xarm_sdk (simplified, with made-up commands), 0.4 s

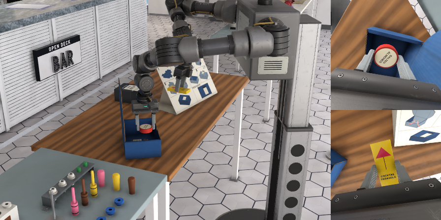R 381 -295 176, 18 -11 -98, -53 -85 0, 44. L 548 69 129, -1 0 -100, 99 13 -1, 57. Base. Camera 499 1785 924, -2 -92 -39, -100 2 -1
right.set_servo_cartesian([380.8, -295.4, 176.4, -180.0, -12.0, -31.9])
right.set_gripper_position(343)
left.set_servo_cartesian([548.4, 69.3, 129.2, -179.6, -0.1, 97.2])
left.set_gripper_position(437)
base.move(0.0, 0.0, 0.0)

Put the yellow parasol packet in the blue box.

right.set_servo_cartesian([380.2, -294.9, 176.8, -180.0, -12.0, -31.9])
right.set_gripper_position(329)
left.set_servo_cartesian([563.3, 65.9, 39.0, -180.0, 0.0, 97.1])
left.set_gripper_position(415)
base.move(-0.1, 0.0, 0.0)
